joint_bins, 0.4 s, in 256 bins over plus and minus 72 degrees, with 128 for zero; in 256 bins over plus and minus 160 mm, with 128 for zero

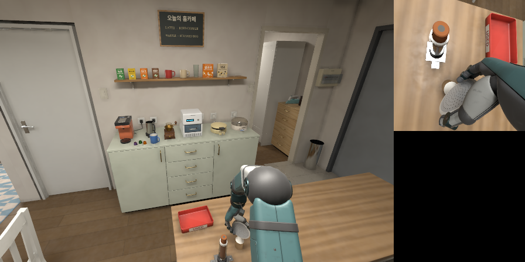R joints 18 41 95 44 -70, 525 -179 120, -37 -47 -80, 49 63 -60, 77, tips 15 2 124, 21 90 126, 5 100 125. Torso joints 748. Base. Camera 30 151 856, 90 -21 -39, -23 -97 0

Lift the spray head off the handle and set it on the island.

128 129 128 127 128 174 128 126 128 128 130 128 128 129 128 128 128 128 128
